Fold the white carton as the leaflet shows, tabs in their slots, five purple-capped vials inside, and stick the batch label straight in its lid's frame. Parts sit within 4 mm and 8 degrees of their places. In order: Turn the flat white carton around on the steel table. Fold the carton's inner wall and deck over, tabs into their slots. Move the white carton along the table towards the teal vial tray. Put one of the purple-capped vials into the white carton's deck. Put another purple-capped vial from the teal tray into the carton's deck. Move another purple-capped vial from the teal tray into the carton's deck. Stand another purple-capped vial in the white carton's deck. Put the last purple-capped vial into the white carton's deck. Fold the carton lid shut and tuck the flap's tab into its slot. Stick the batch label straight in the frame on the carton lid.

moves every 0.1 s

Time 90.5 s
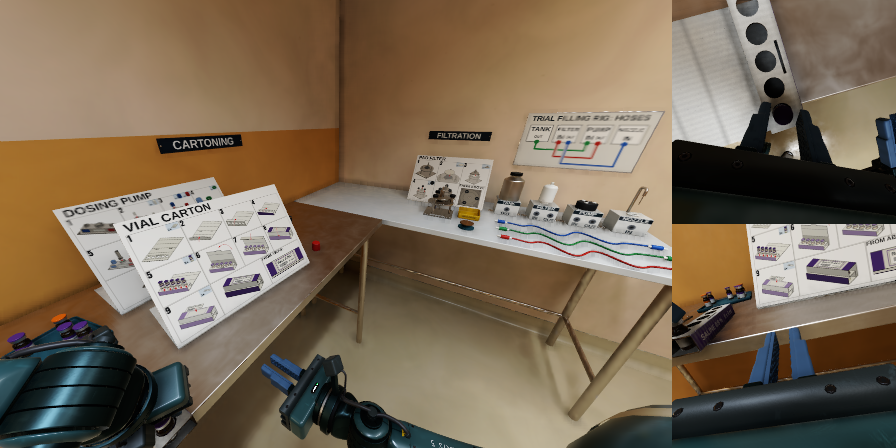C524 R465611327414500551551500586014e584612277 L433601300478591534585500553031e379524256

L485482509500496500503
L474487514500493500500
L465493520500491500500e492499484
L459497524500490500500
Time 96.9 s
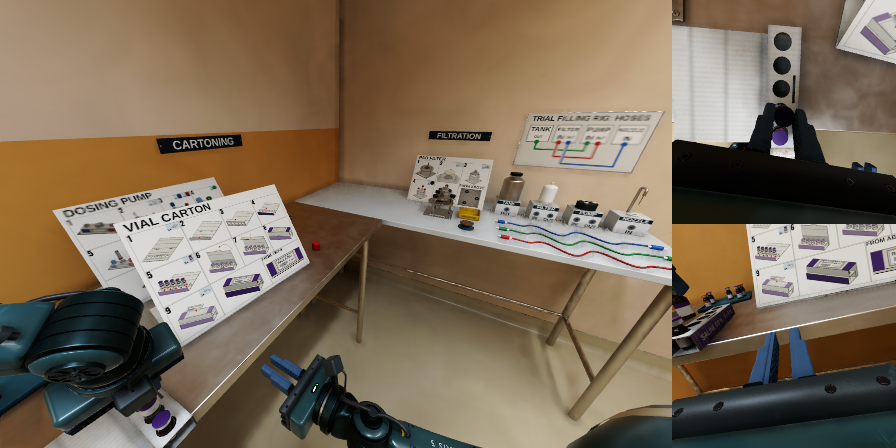C524 R465612327414500551551500586014e584612277 L425594304468591525562500579021e380520256

L500505500
L500506500
L500506500
L500506500
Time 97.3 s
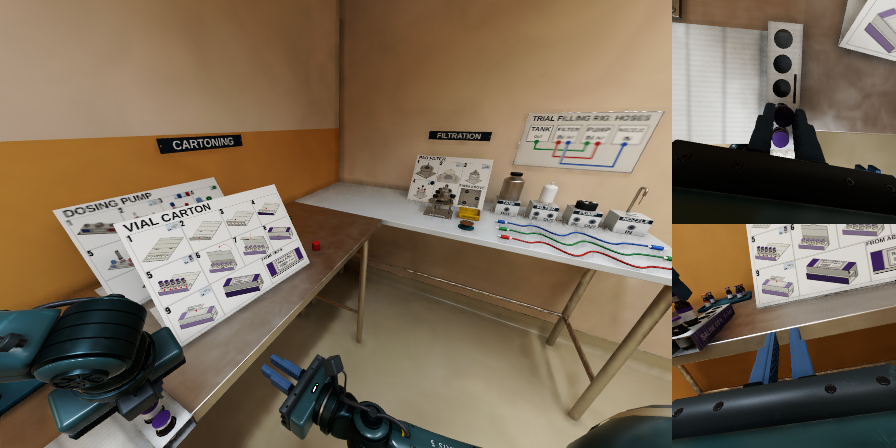C524 R465612327414500551551500586014e584612277 L425597304468591525562500579021e380521257

L500506500
L500506500
L500505500
L499505500
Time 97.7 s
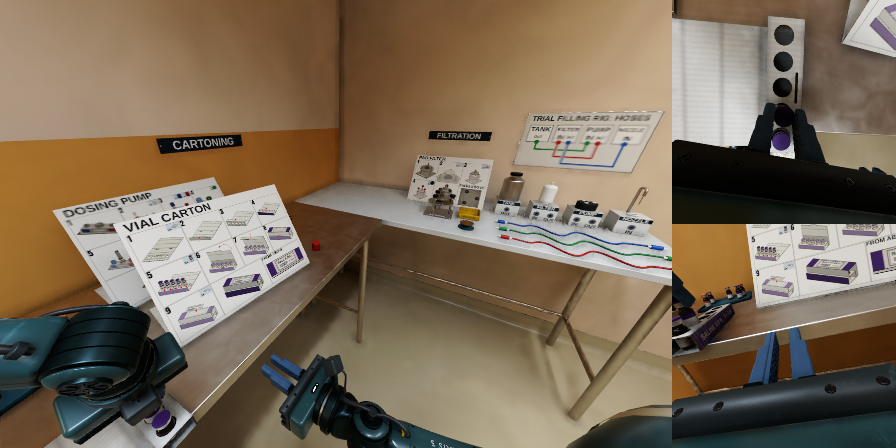C524 R465612327414500551551500586014e584612277 L425599304468591525562500579021e380523258

L499506500
L500506500
L500506500
L500505500
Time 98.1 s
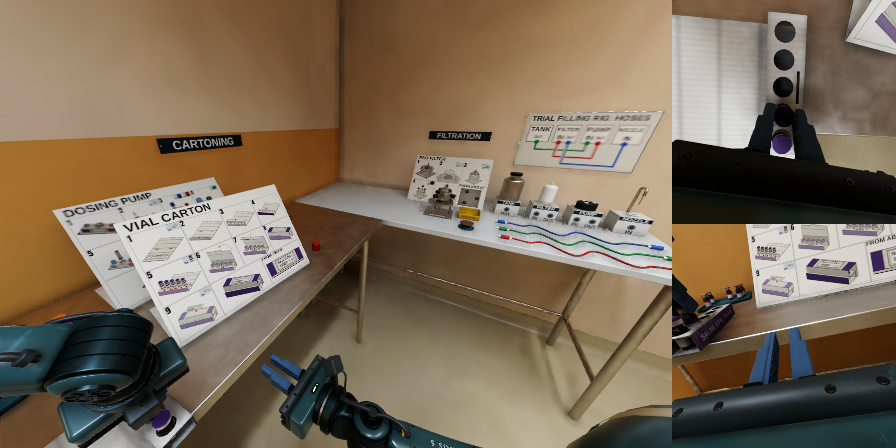C524 R465612327414500551551500586014e584612277 L425602304468591525562500579021e380524259

L500505500
L500505500
L500504500
hold
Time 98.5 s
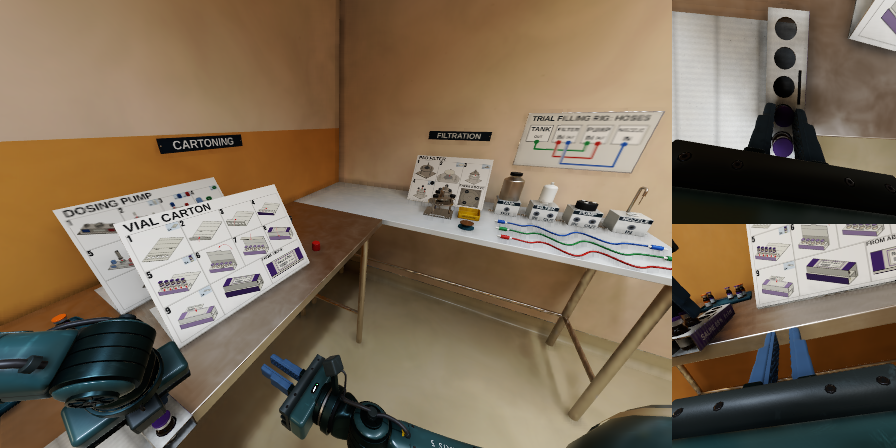C524 R465612327414500551551500586014e584612276 L425604304468591525562500579021e380525259

hold
hold
L500500500500500500510
hold
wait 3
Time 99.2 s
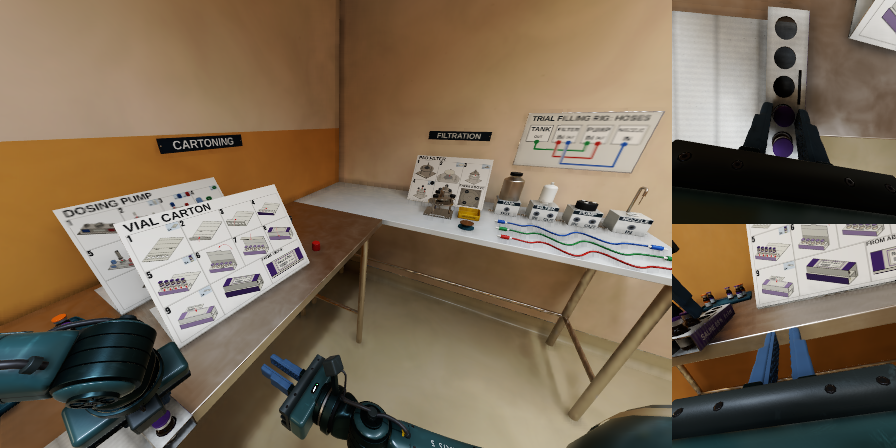C524 R465612327414500551551500586014e584612277 L425604304468591525562500579031e380525259

hold
L500497500
L500493500
L498487500500500500507
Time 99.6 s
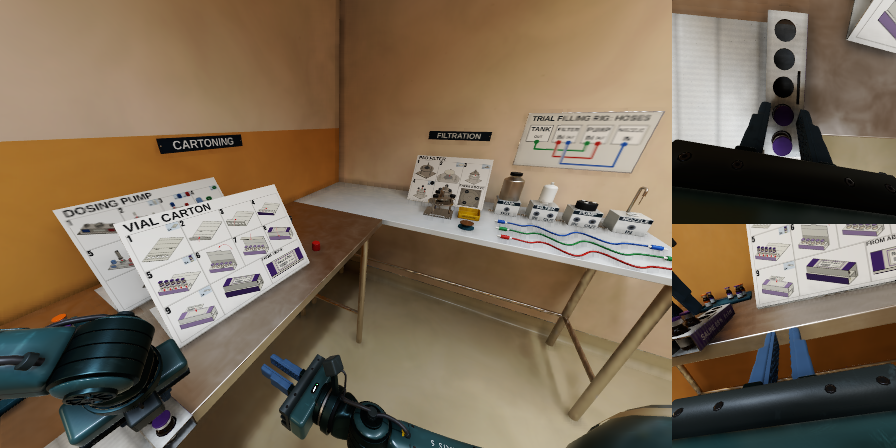C524 R465612327414500551551500586014e584612276 L425602304468591525562500579035e380525259

L492481501e496489488
L481481502e491491479
L468488503e484499470
L456494504
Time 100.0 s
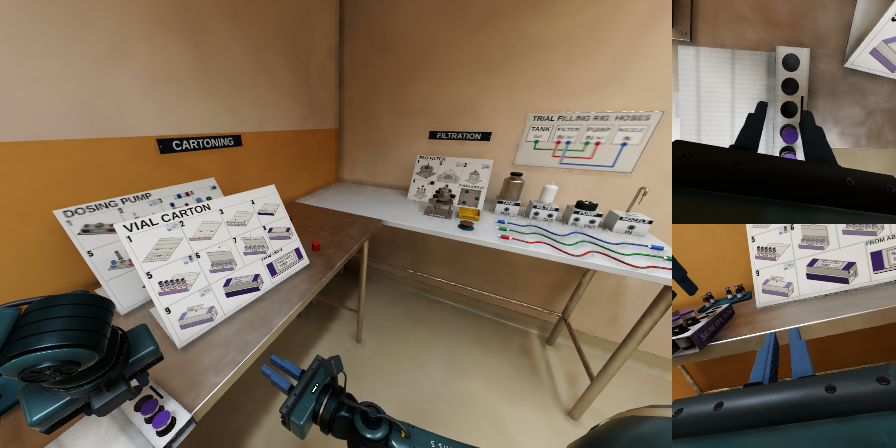C524 R465612327414500551551500586014e584612276 L415596305468591525562500579038e376522250

L450497505500501500500
L448499505
L446500505
L445500505
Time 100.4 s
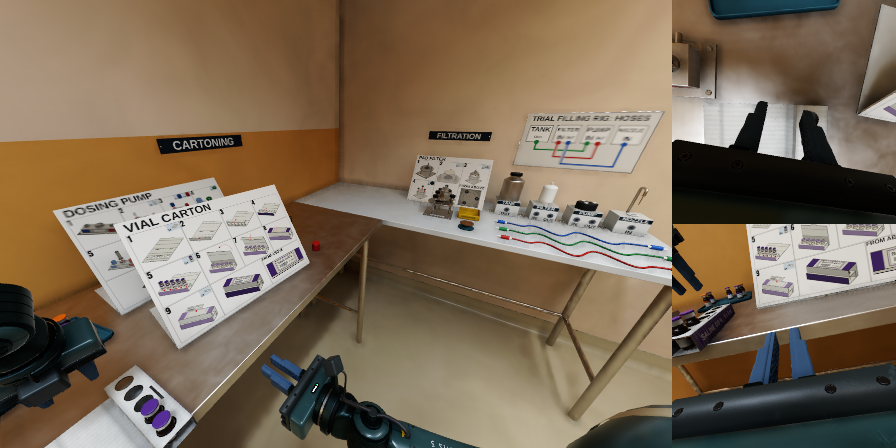C524 R465612327414500551551500586014e584612276 L392595307469592525562500578038e369528234

L446500505500501501500
L447500505
L446500504
L447499505500501500500
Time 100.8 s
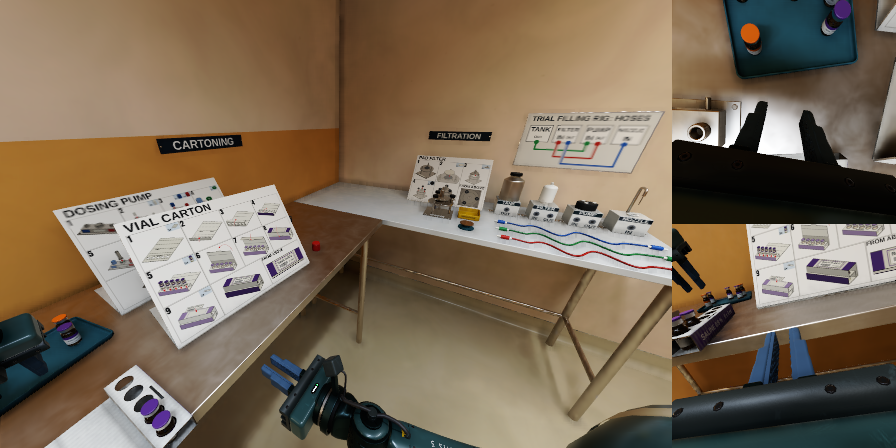C524 R465612327414500551551500586014e584612276 L368595309469591525563500578038e366533225

L446499505
L446500505
L447500505
L448500505
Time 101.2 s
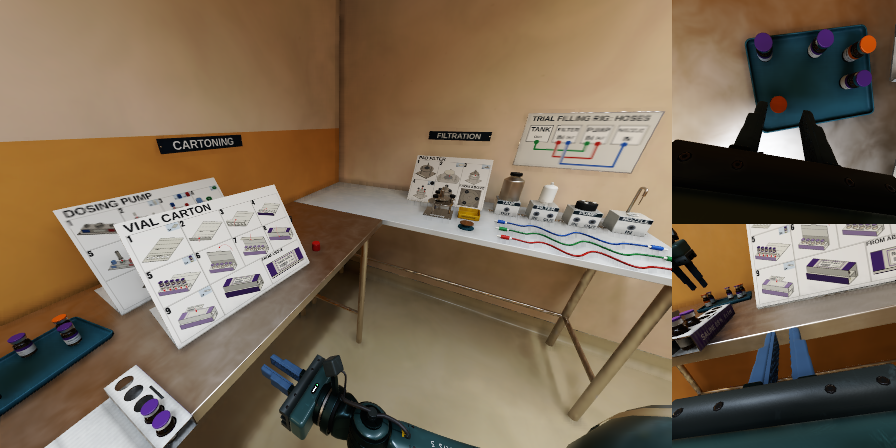C524 R465612327414500551551500586014e584612276 L345595312469592525564500577038e366536223

L451500505500501501500
L459499505
L471499503
L484500502501500500500
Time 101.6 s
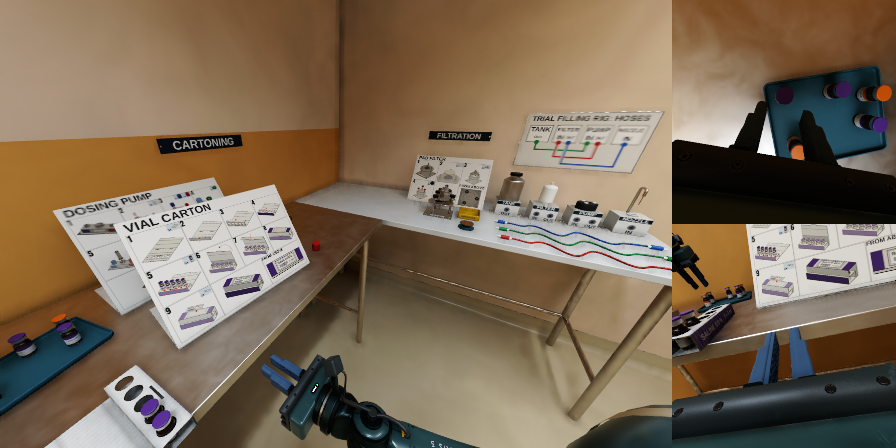C524 R465612327414500551551500586014e584612276 L329595313469592526564500577038e366536227

hold
hold
hold
hold
L498503502500500500497
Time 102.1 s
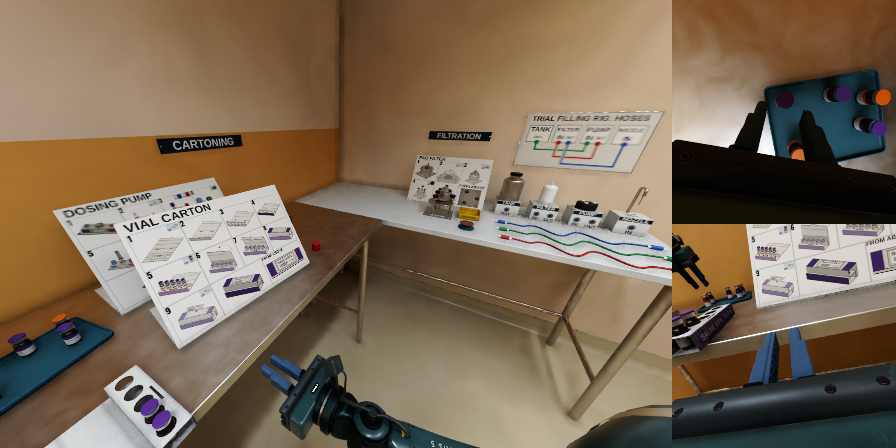C524 R465612327414500551551500586014e584612276 L329595314469591526564500577038e366536227

L495507504e501498508
L493512506
L493514507
L495515505
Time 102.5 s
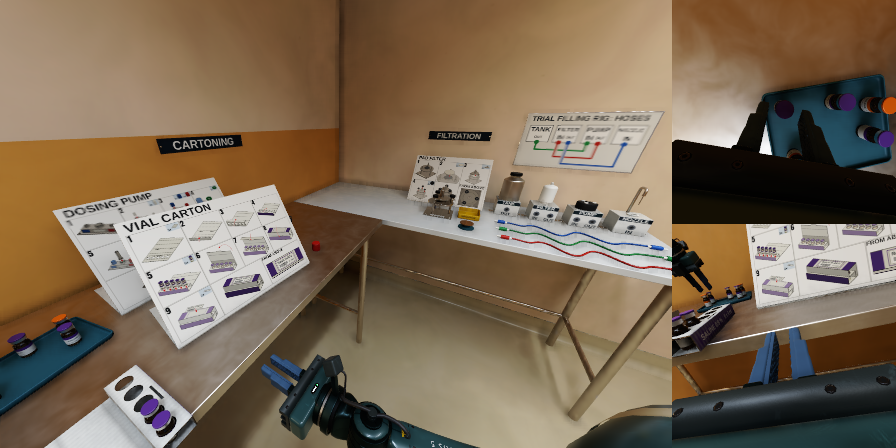C524 R465612327414500551551500586014e584612276 L326600316469591526564500577035e367537231

L498512503
L499508501
L500506500
hold
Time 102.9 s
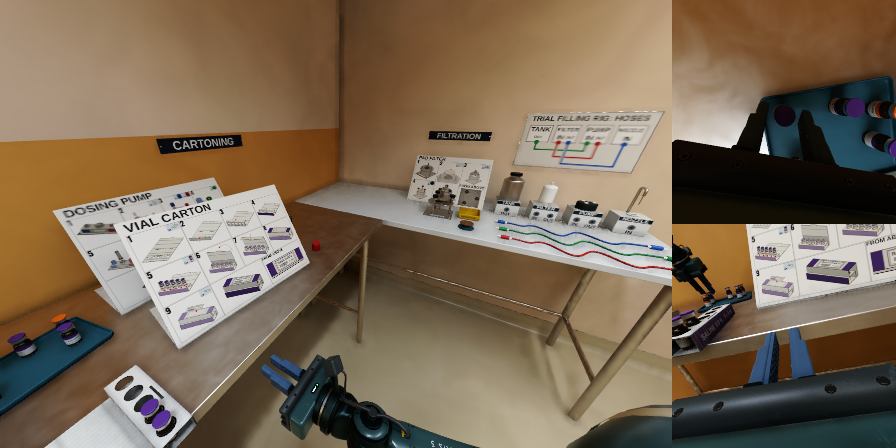C524 R465612327414500551551500586014e584612276 L325604316469591526564500577035e367538233

hold
L500500500500500500483
hold
hold
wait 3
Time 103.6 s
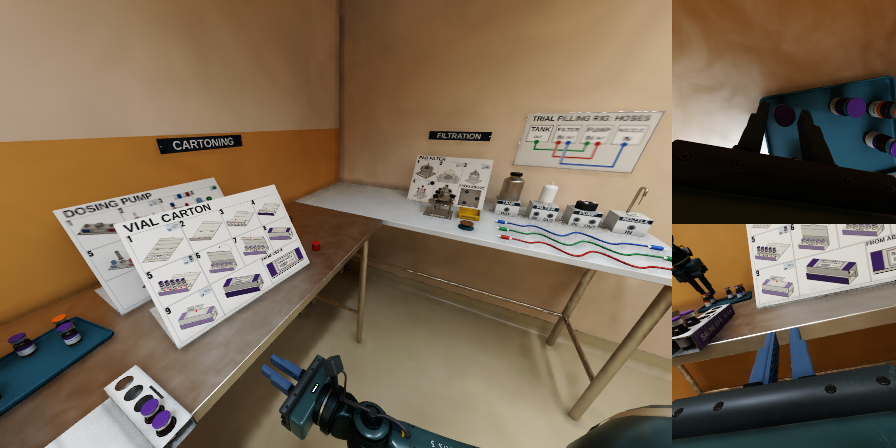C524 R465612327414500551551500586014e584612276 L325604316469591526564500577029e367538233

hold
hold
hold
hold
L500493500
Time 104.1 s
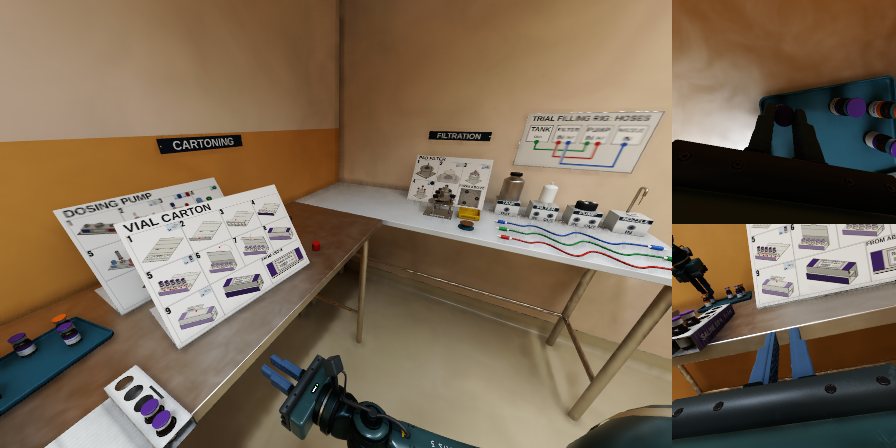C524 R465612327414500551551500586014e584612276 L325604316469591526564500577021e367538233

L500485500
L502474500
L506469499
L515471498
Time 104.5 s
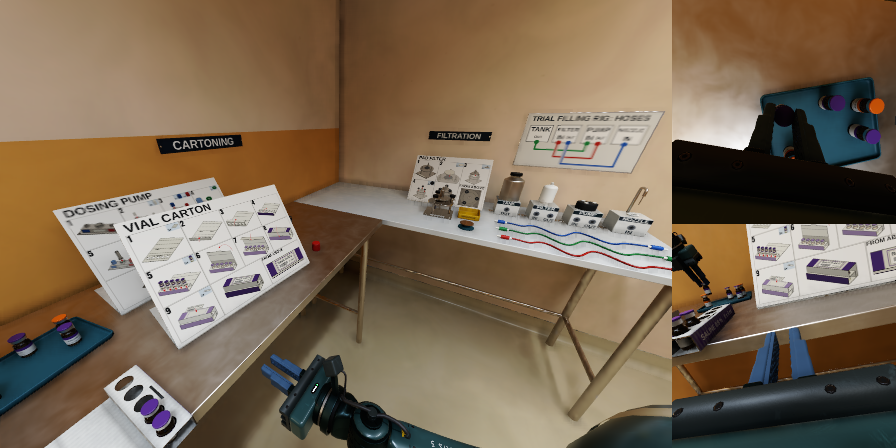C524 R465612327414500551551500586014e584612276 L327593316469591527564499577021e367536231

L526477498e500490490
L538487497e500491488
L547496496
L551500495499499500500
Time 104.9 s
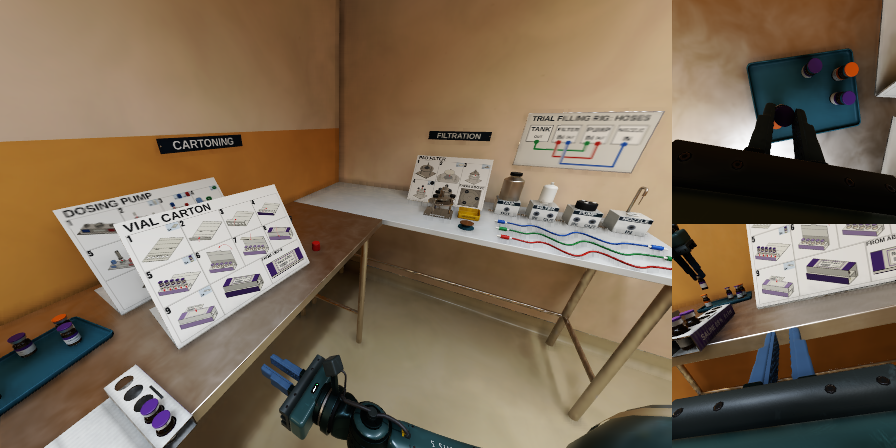C524 R465612327414500551551500586014e584612276 L345588315469591526564500577021e367533226

L552501495
L552500495500499500500
L553500495
L552500496e502492507
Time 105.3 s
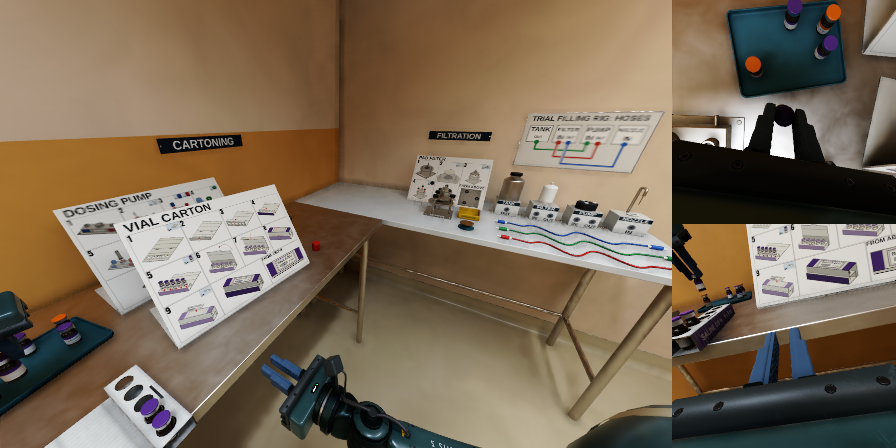C524 R465612327414500551551500586014e584612276 L368588313468591526563500578021e367532225

L552501496e504490514
L552501496499499499500e504490516
L553501496e505491520
L552500496e507489523
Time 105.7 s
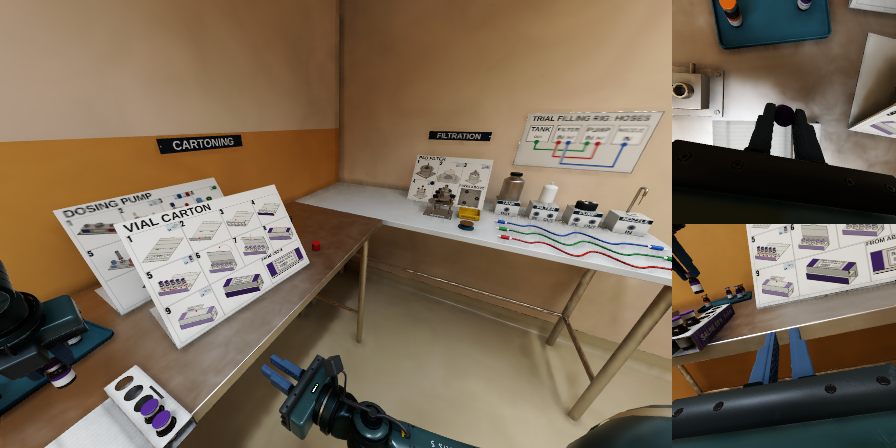C524 R465612327414500551551500586014e584612276 L390588311468591525562500578021e369528232

L552501495500499500500e510487527
L550502496
L546504496
L537509497
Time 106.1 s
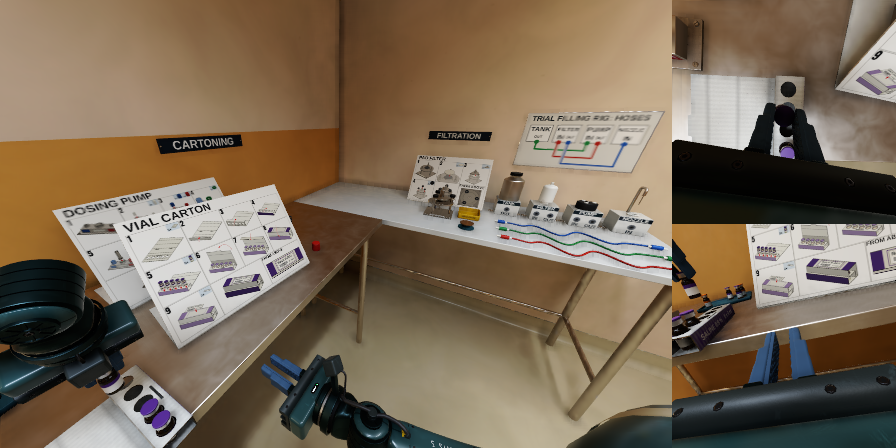C524 R465612327414500552552500586014e584612276 L411589309467591525562500579021e373523244

L528513497
L517513499
L508510499
L503506499500500499500
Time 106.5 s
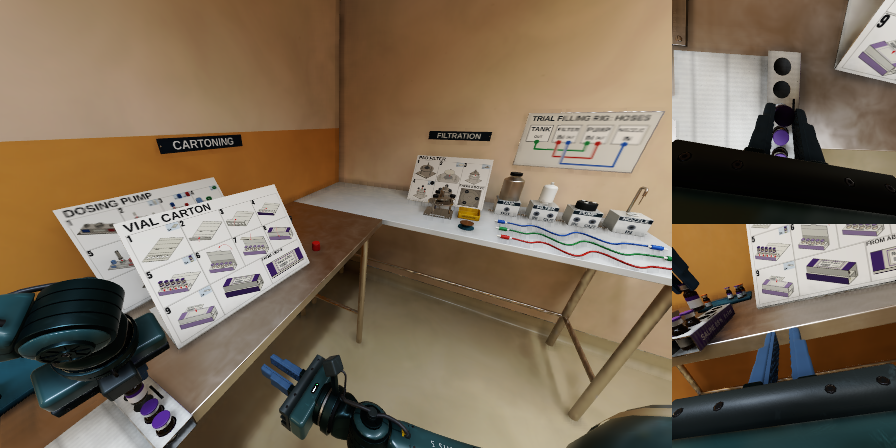C524 R465612327414500551551500586014e584612276 L418594308468591525562500579021e377523252

hold
hold
hold
L500501501
L500502501
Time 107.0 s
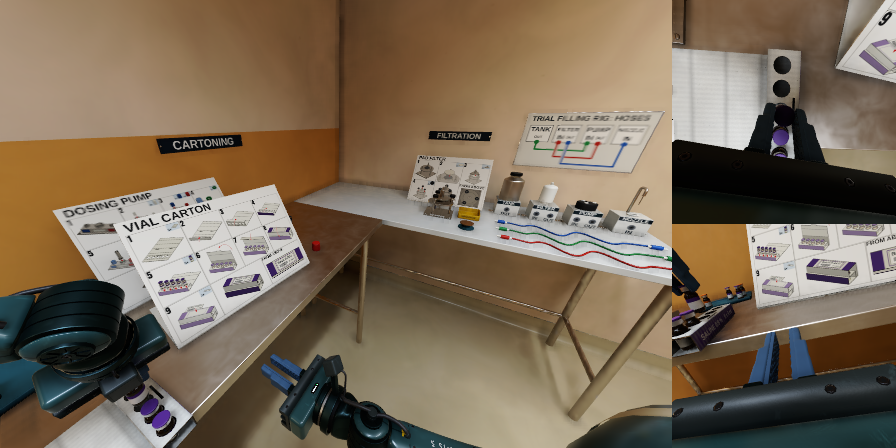C524 R465612327414500551551500586014e584612276 L418595308468591525562500579021e377524252

L500504500
L500505500
L500505500
L500505500
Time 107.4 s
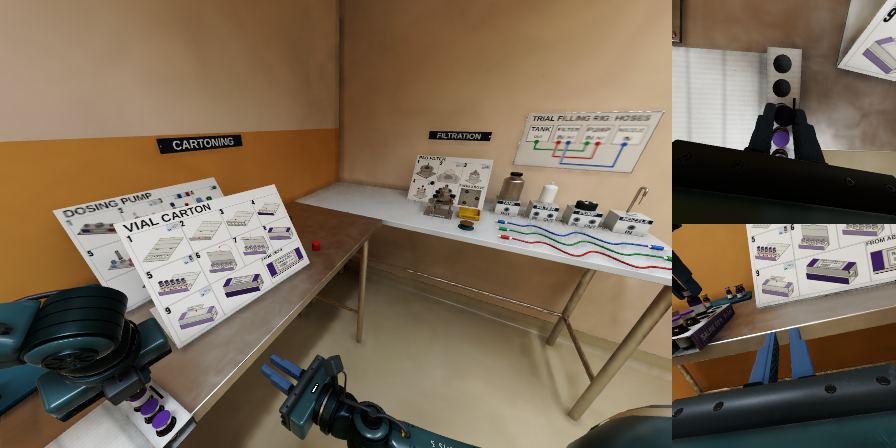C524 R465612327414500551551500586014e584612276 L418597308468591525562500579021e377525252

L500505500
L500505500
L500505500e502498502
L500505500
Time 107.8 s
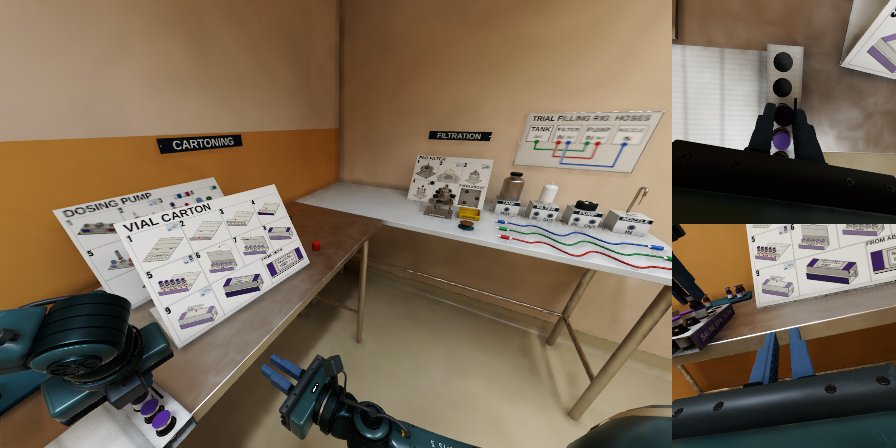C524 R465612327414500551551500586014e584612276 L418599308468591525562500579021e377525253

L500505500
L500505500
L500505500
L500505500
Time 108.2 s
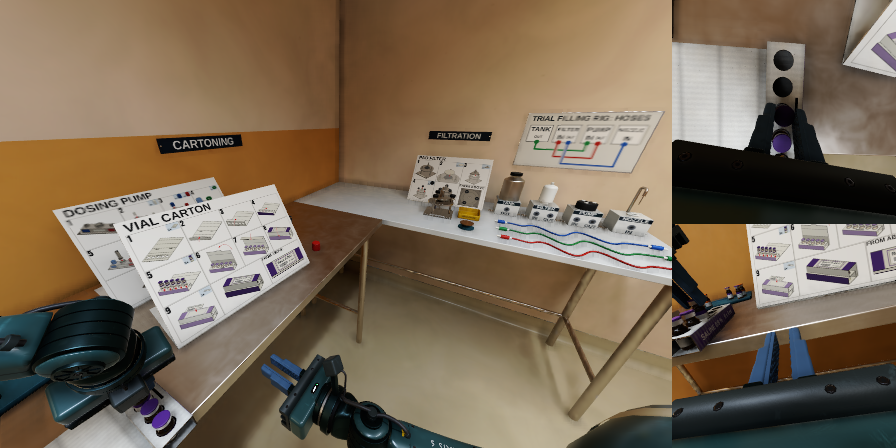C524 R465612327414500551551500586014e584612277 L418601308468591525562500579021e377526254

L500505500
L500505500
L500505500
L500504500
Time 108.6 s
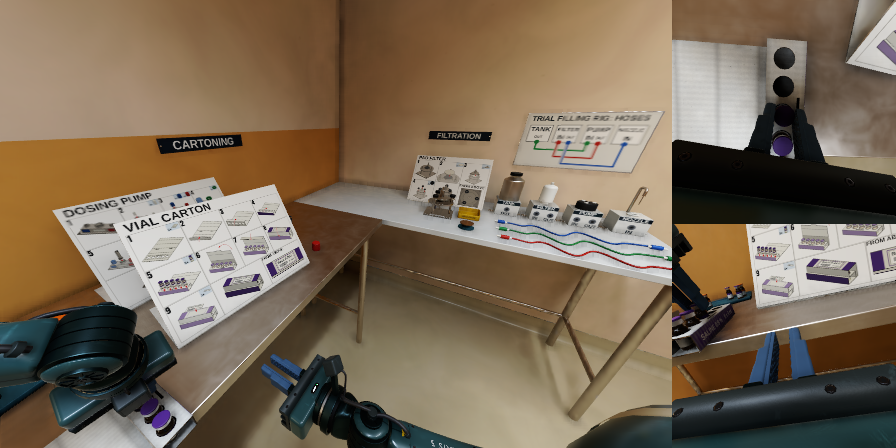C524 R465612327414500551551500586014e584612277 L418603308468591525562500579021e377527254

L500503500
hold
hold
hold
L500500500500500500510
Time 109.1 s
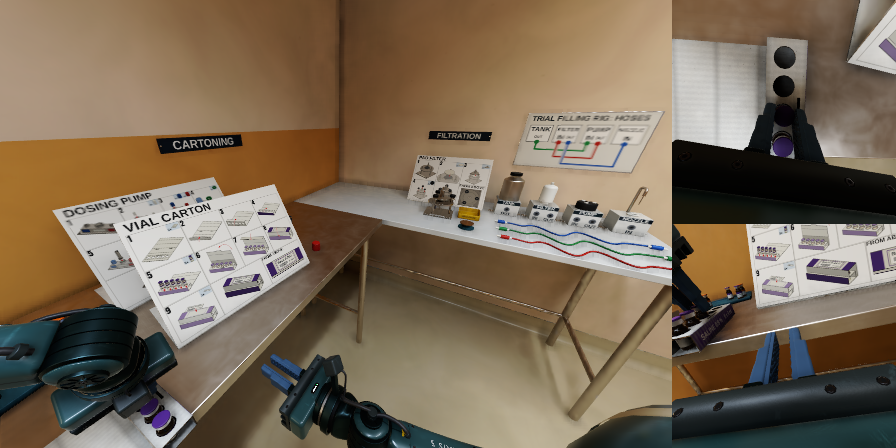C524 R465612327414500551551500586014e584612277 L418604308468591525562500579021e377527255

hold
hold
hold
L500497500
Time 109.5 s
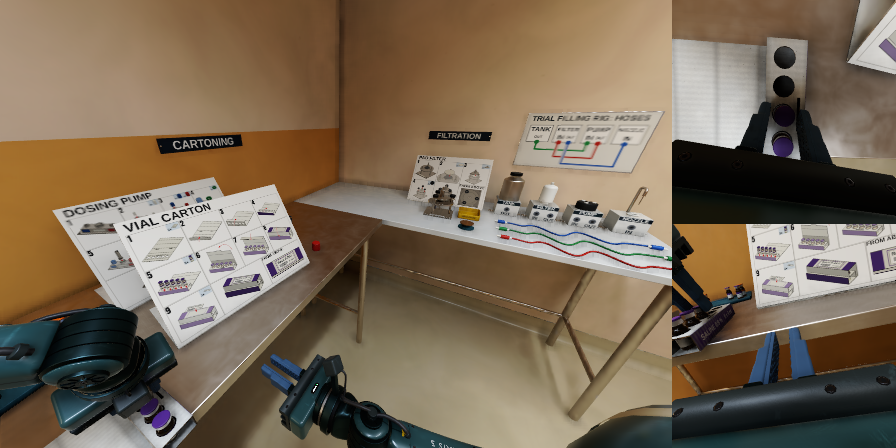C524 R465612327414500551551500586014e584612277 L418604308468591525562500579031e377527255

L500493500
L498487501500500500507
L493481503500501500500
L484482507500502500500
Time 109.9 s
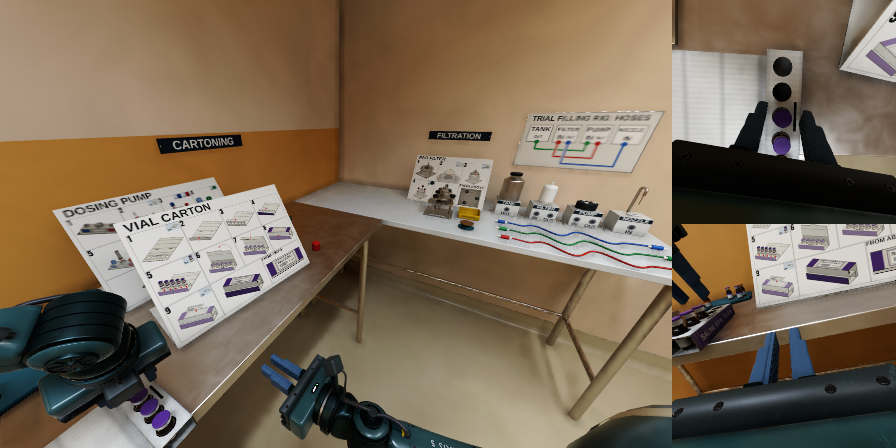C524 R465612327414500551551500586014e584612276 L416597309468591526563500578038e376525252

L472487512500503500500
L462493518500504500500
L456498521500505500500
L453500523500506500500e493505485
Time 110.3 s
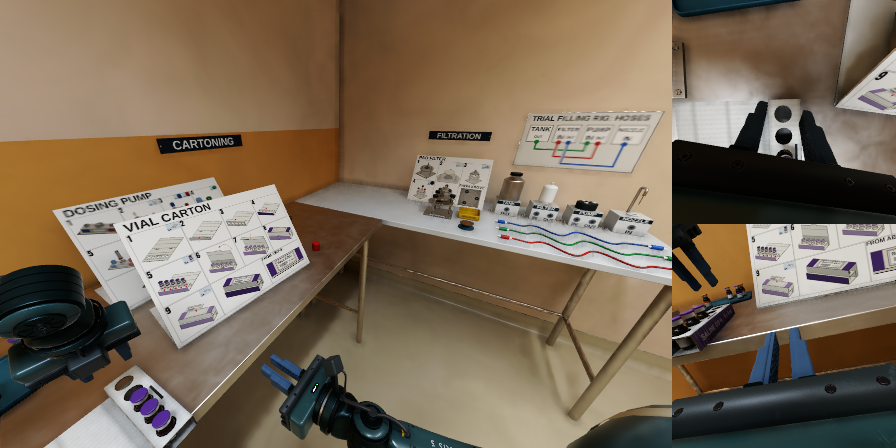C524 R465612327414500551551500586014e584612276 L399595317471592527567500574038e372527244

L452500522500506501500
L453500522500506501500
L452501523500506500500
L453500523501506500500
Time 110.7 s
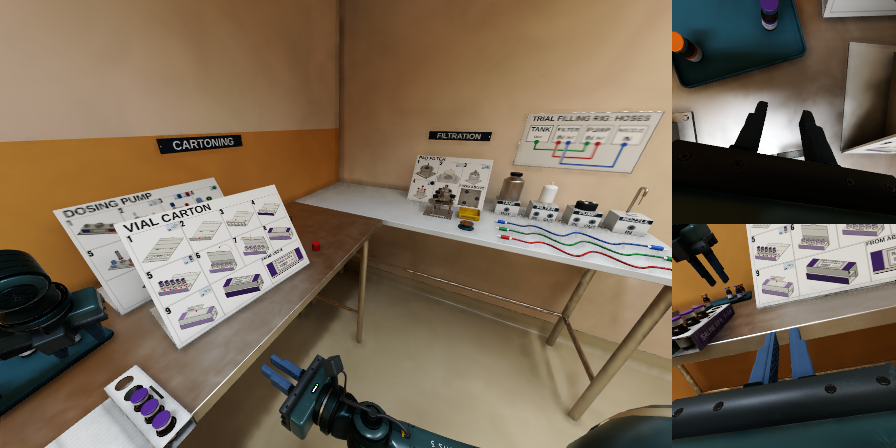C524 R465612327414500551551500586014e584612276 L378596327473592529574500568038e370530241

L453500522501506501500
L454500522501506501500
L457500521500506500500e504502513
L465499518500505500500
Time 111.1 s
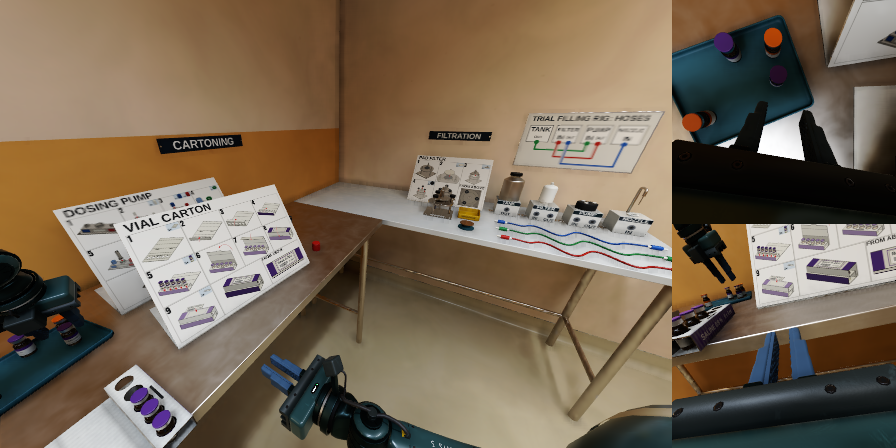C524 R465612327414500551551500586014e584612276 L359595336476592532579500561038e371532244

L475499512
L486500506
L495500503501501500500
hold
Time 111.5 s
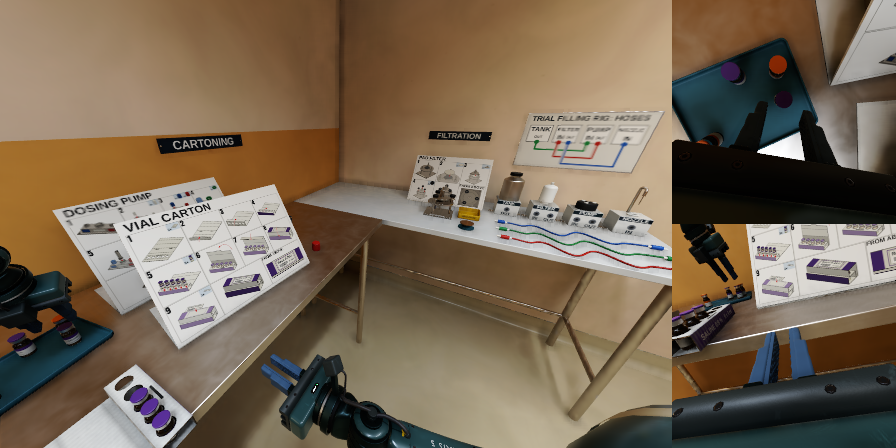C524 R465612327414500551551500586014e584612277 L353595339476591533581499559038e372533247

hold
L498503502500500501497
L496506505
L494510507
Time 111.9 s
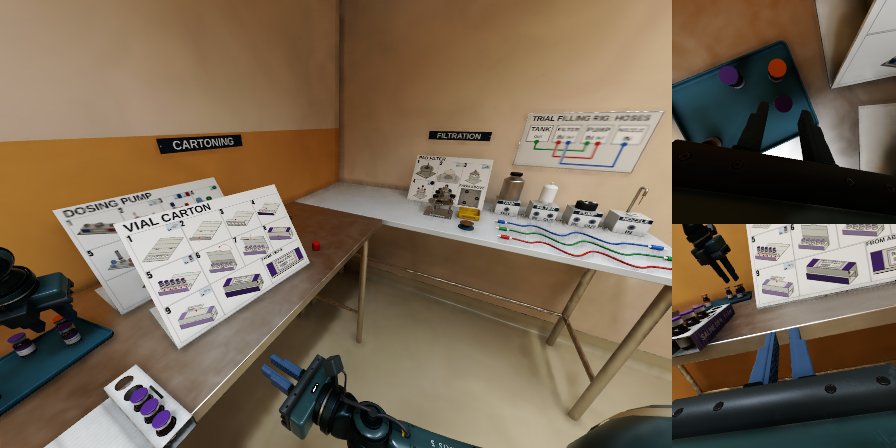C524 R465612327414500551551500586014e584612277 L352597340476591533581500559035e372533248

L494513508
L495514506
L498512503
L499509501
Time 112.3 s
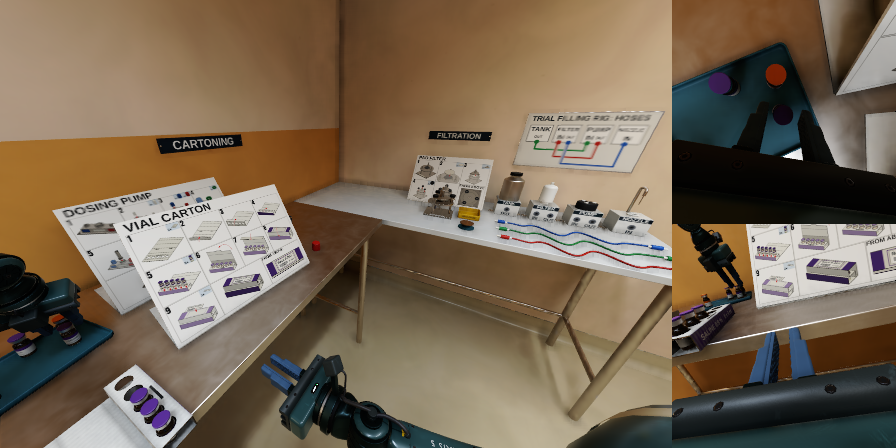C524 R465612327414500551551500586014e584612276 L351603342476591533581500559035e373536251

L500506500
hold
hold
L500500500500500499483
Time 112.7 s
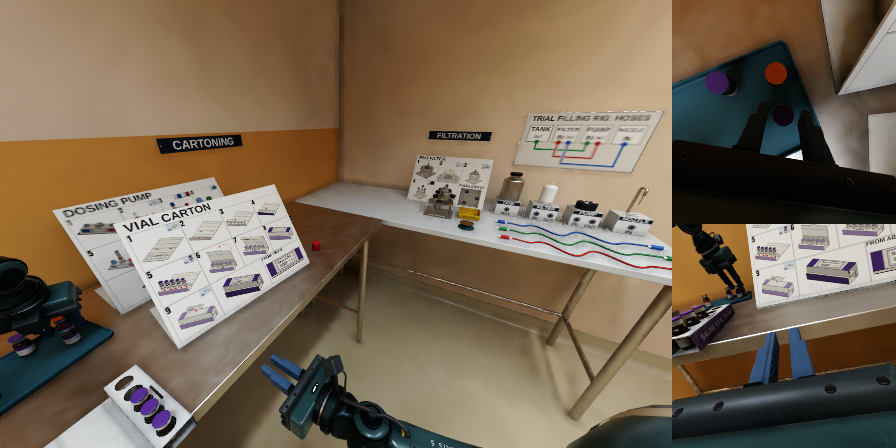C524 R465612327414500551551500586014e584612277 L351604342476591533581500559035e373537251

hold
hold
hold
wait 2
L500493500
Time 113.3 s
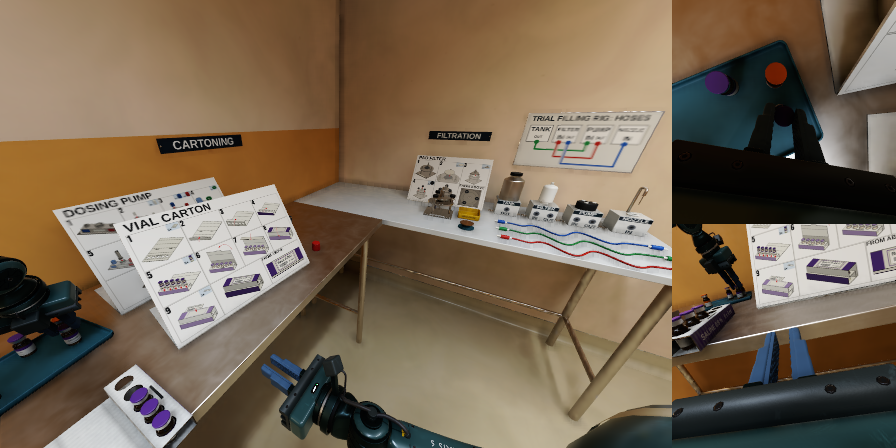C524 R465612327414500551551500586014e584612277 L351604342476591533581499559021e373537251

L500486499
L501475499
L504469498500499500500e500486496
L512470494500498500500e499484492
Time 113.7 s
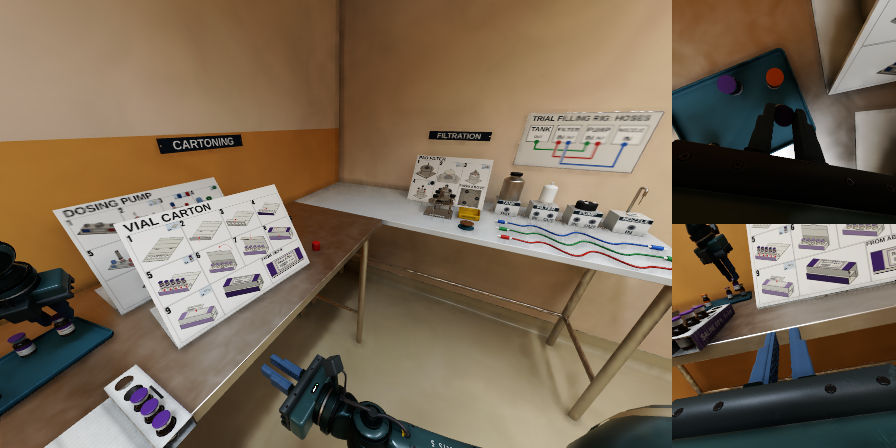C524 R465612327414500551551500586014e584612276 L351594342476591533580499560021e373533250

L522477489499497500500e498486487
L532487483499495500500e497488486
L540495480500494500500
L544499478500494500500
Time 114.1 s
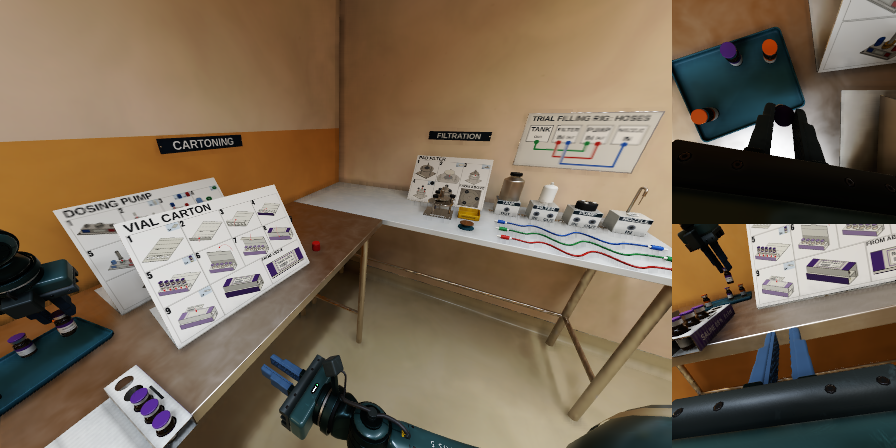C524 R465612327414500551551500586014e584612276 L364588335474591531576500565021e372528244

L546501477499494500500
L546501477499494500500
L546501477500493499500
L546501477500493499500e503491502
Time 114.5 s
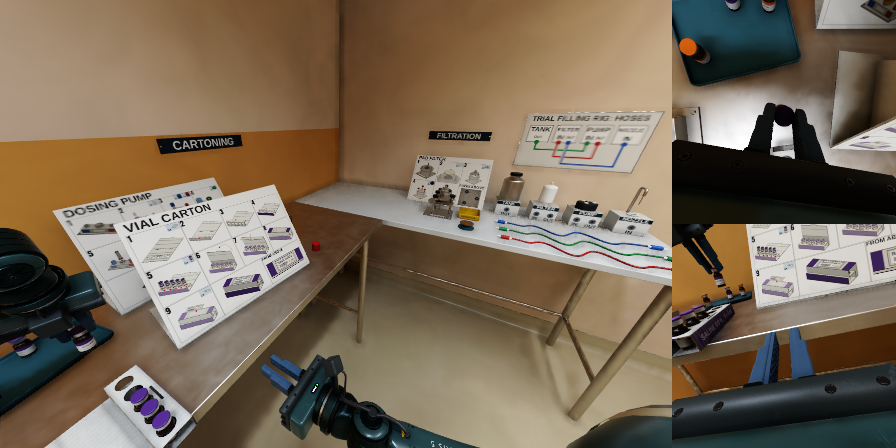C524 R465612327414500551551500586014e584612276 L384588325471591529570500572021e371526241

L545501478499494500500e505489506
L543503479499494500500e506491510
L540505480500495499500
L533509484500496499500
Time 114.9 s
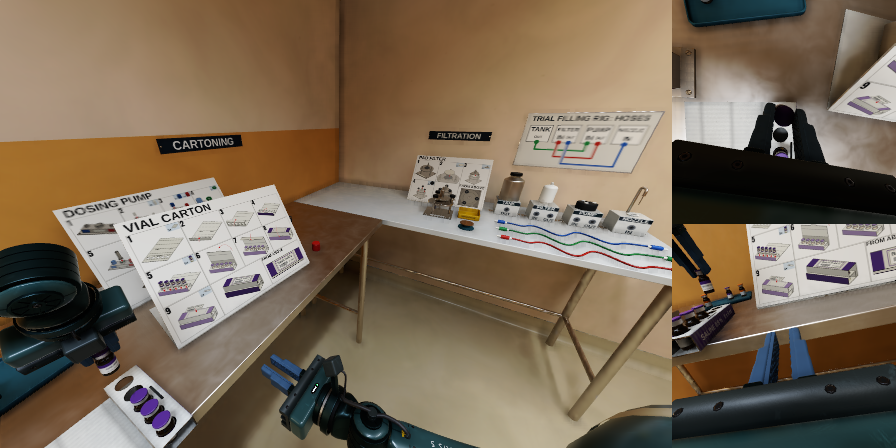C524 R465612327414500551551500586014e584612276 L403589316468591526563500577021e374523244

L524513488
L515513493499499500500
L507510497
L503506499
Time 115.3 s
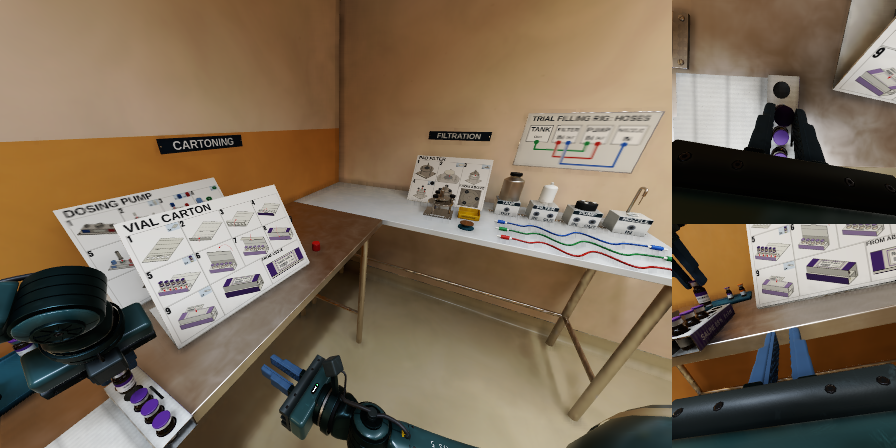C524 R465612327414500551551500586014e584612276 L410594312468591525561500579021e375523249

hold
hold
hold
L499501500
L499502500
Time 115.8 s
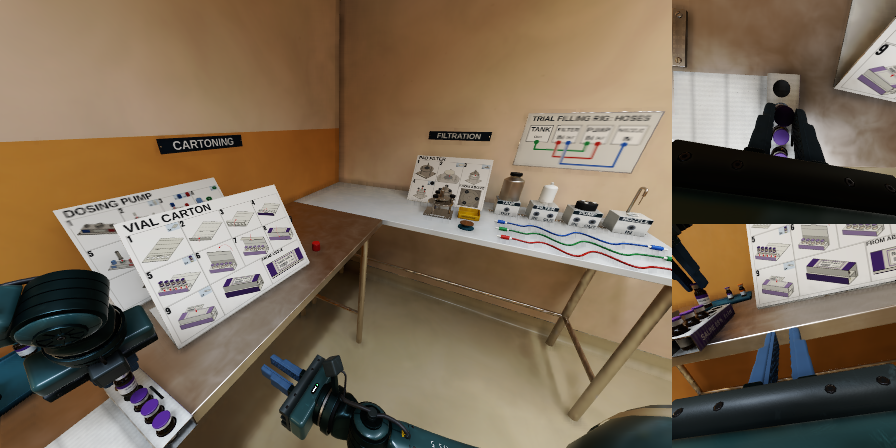C524 R465612327414500551551500586014e584612276 L410595312468591525562500579021e375524249

L500504500
L500505500
L500505500
L500505500
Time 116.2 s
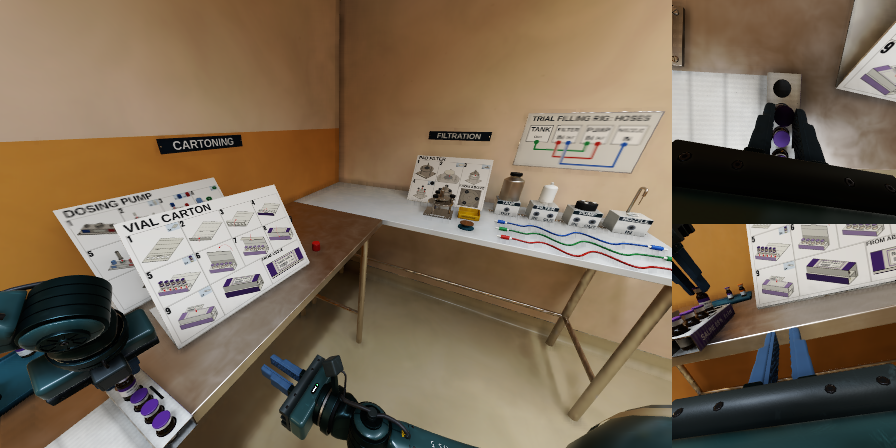C524 R465612327414500551551500586014e584612276 L410597312468591525561500579021e375524249

L501506500
L500505500
L500505500
L500505500
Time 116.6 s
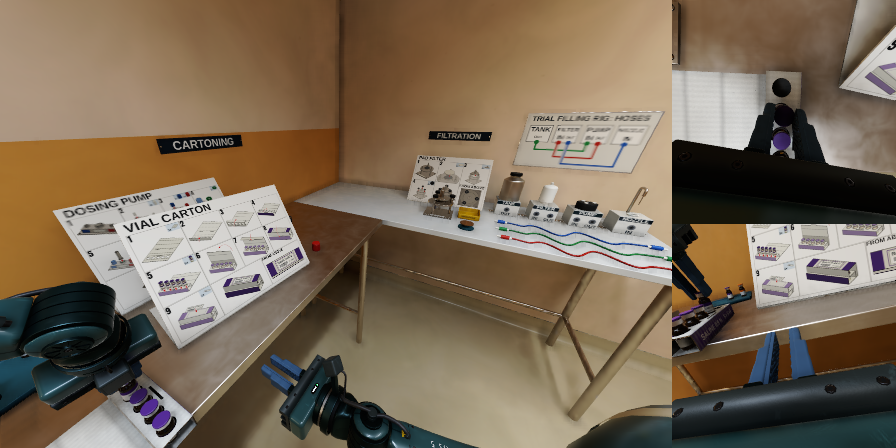C524 R465612327414500551551500586014e584612276 L410599312468591525562500579021e375526250

L500505500
L500505500
L500505500
L500505501
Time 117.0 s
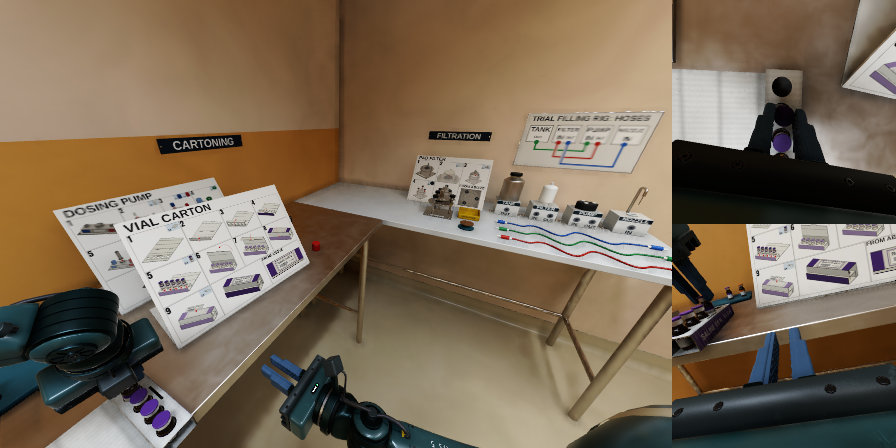C524 R465612327414500551551500586014e584612276 L410601312468591525562500579021e375527251

L500505500
L500505500
L500505500
L500505500
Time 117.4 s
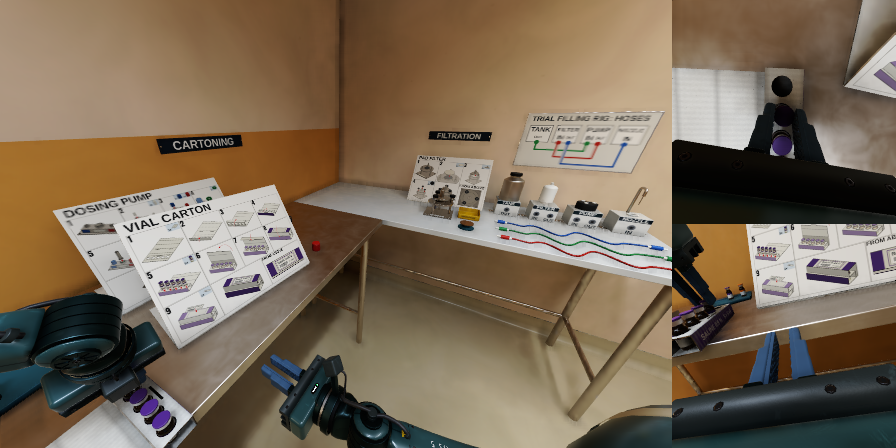C524 R465612327414500551551500586014e584612276 L410603312468591525562500579021e375528251

L500504500
hold
hold
hold
L500499500500500500510
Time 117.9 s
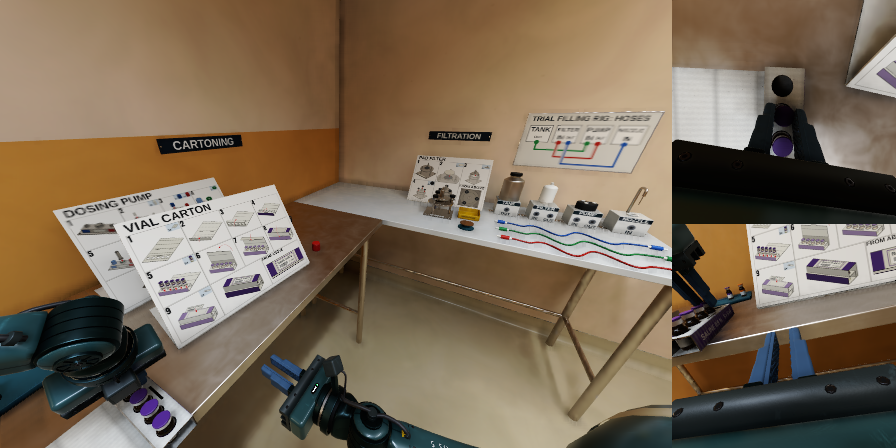C524 R465612327414500551551500586014e584612276 L410604312468591525562500579021e375528252

hold
L500500500
hold
L500497500
L500492500e501493498
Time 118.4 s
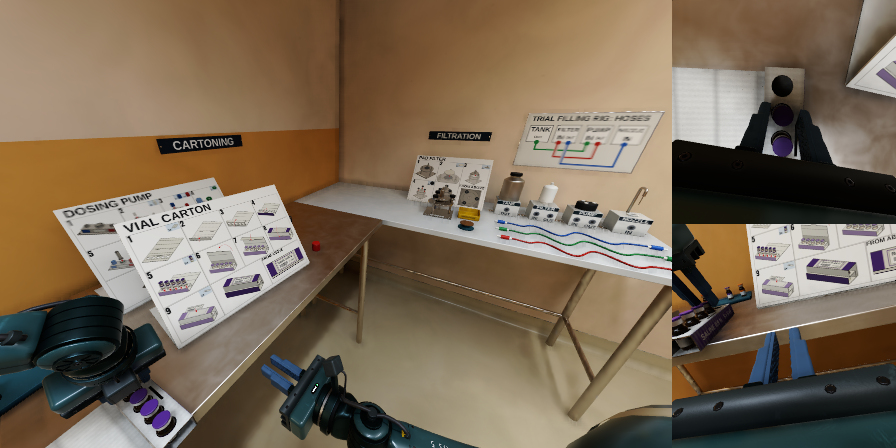C524 R465612327414500551551500586014e584612276 L410604312468591525562500579031e375528251

L497486501500500500506
L491481502
L479482505500501500500
L466488509500502500500
